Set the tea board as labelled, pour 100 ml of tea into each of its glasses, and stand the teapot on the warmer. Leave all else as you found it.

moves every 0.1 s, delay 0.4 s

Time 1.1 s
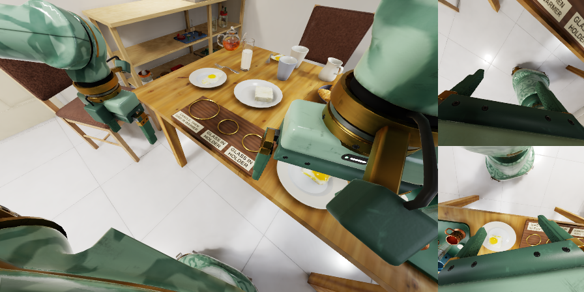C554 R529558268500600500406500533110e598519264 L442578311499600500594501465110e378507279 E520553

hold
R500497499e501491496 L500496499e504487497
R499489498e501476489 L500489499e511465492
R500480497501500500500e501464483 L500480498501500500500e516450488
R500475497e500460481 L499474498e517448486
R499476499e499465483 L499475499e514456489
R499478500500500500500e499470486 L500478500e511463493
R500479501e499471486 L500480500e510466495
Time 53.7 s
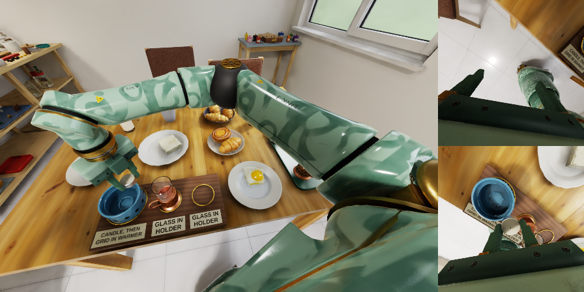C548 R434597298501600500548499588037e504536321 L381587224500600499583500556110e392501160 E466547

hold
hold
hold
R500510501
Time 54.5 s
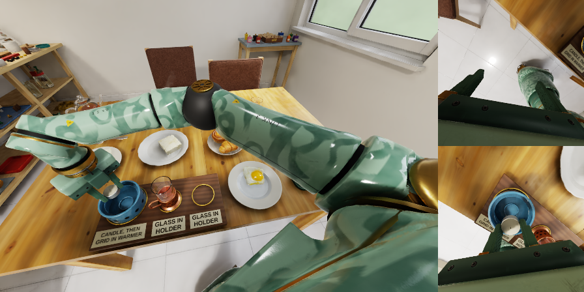C548 R422605295500600501548500588037e493542310 L381587224500600500583500556110e392501160 E466547

R500524500
R501513500
hold
hold
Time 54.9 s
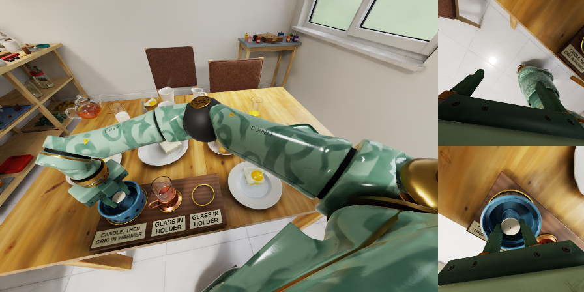C548 R422620296500600500548500588037e492551308 L381587224500600500583500556110e392501160 E466547

hold
R500504500
R500508500
R500509499
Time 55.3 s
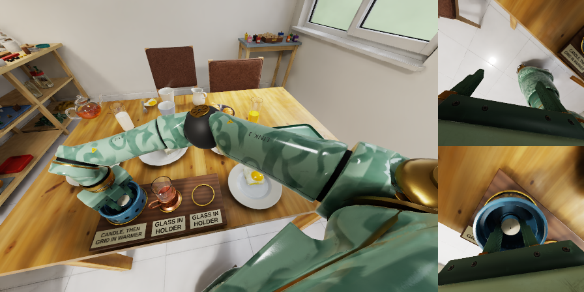C548 R422623296500600501548500588037e492553308 L381587224500600500583500556110e392501160 E466547

R500507499500500501513
hold
R501507500
hold
R501507502499500500500
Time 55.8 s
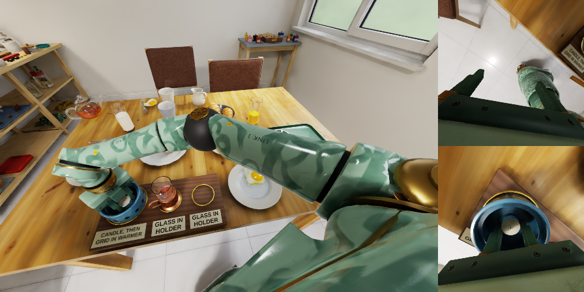C548 R422625296500600501548500588037e491555308 L381587224500600500583500556110e391501160 E466547

hold
hold
R502496502
R502484502
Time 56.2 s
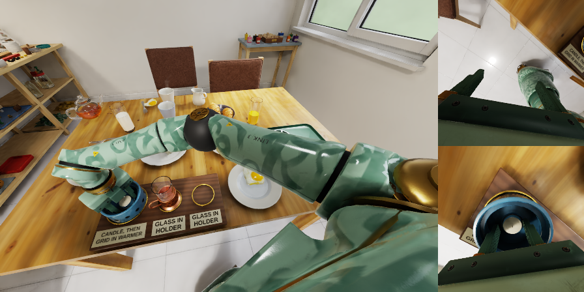C548 R422626296499600501548500588049e491555308 L381588224500600500583500556110e391502160 E466547

R501465500
R504452500
R518456509500501500500
R533467518500502499500e530482529
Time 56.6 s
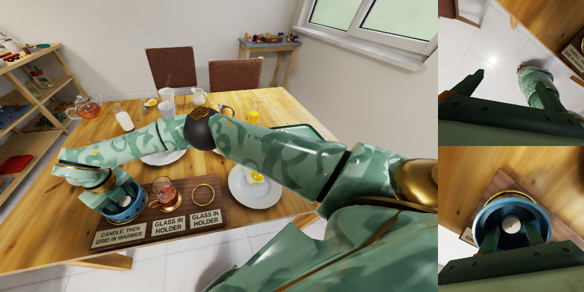C548 R422624296500600501548500588050e492554307 L381587224500600500583500556110e392501160 E466547

R543475524500503499500
R547479524499503500500
R548483525499503500500
R549486526500503499514
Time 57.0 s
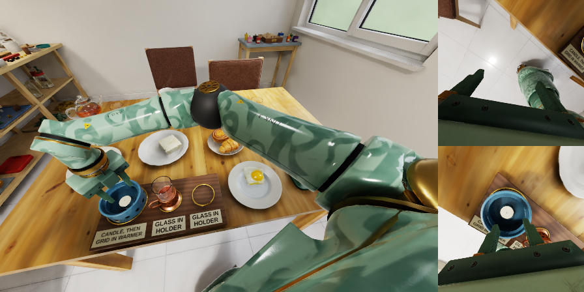C548 R429606300499600501549500587050e499542317 L381588224500600500583500556110e392502160 E466547

R550489527500503499500
R551493527500504499500
R551497527500504499500
R551499527499503499500
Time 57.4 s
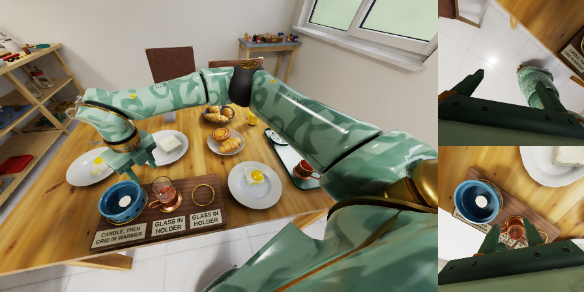C548 R446599309499600500553501585050e514539327 L381588224500600500583500556110e391502160 E466547

R551500527499503499500
R551501527500503499500
R552501527500504499500
R551500527500504499500
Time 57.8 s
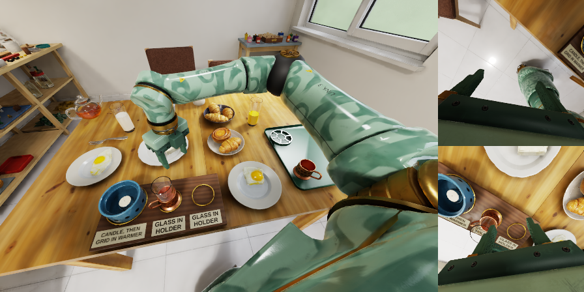C548 R467596321499600500557500582064e536536335 L381588224500600500583500556110e391502160 E466547

R551500527500503499500
R551500527500503499500
R551500527500503499500
R550501527500504499500
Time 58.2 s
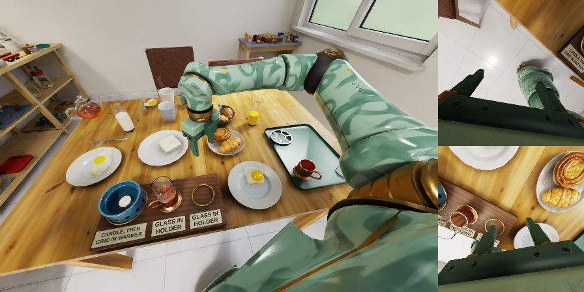C548 R489596332499600500561501579064e559536336 L381588224500600500583500556110e391502160 E466547

R550503527500504499500
R550505527500503500500
R550508526500503500500
R549512526500504499500
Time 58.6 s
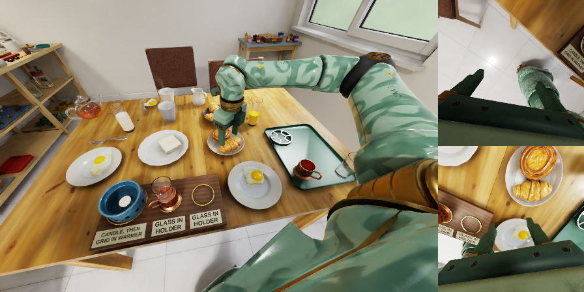C548 R510596344499600499565501576064e579536331 L381588224500600500583500556110e391502160 E466547

R548516526501503499500
R547519525501503499500
R546520525500503500500
R546520525500503500500
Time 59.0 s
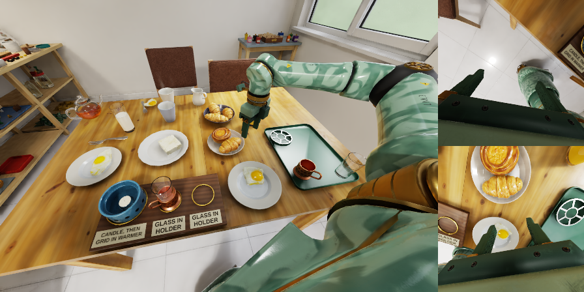C548 R534600357499600499569501572064e597539322 L381588224500600500583500556110e391502160 E466547

R546520525501504500500
R546520524501504499500
R544520523500503499500
R540519522500502500500
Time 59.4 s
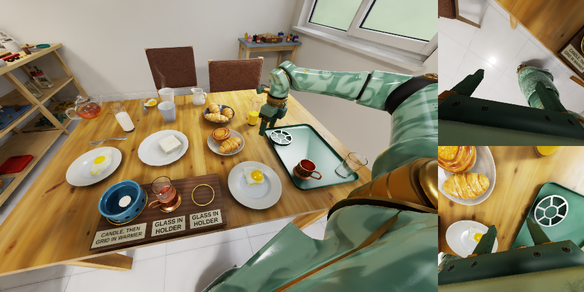C548 R551607367499600499572501570064e602541318 L381588224500600500583500556110e391502160 E466547

R528519516501502500500
R515517509
R505510503
hold
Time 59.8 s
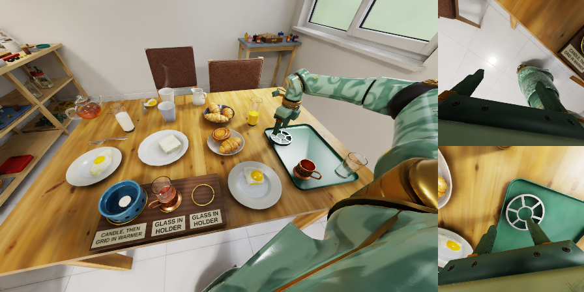C548 R571616377500600498575501566064e604543316 L381588224500600500583500556110e391502160 E466547

R500499500
R500499500
R500500500
R500506500
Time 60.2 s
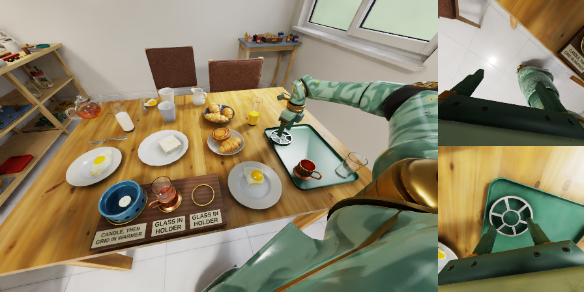C548 R577622380500600499576501565064e603545317 L381588224500600500583500556110e391502160 E466547

R500512500
R500517500501500500500
R500520500e496501503
R500518499
R500512500
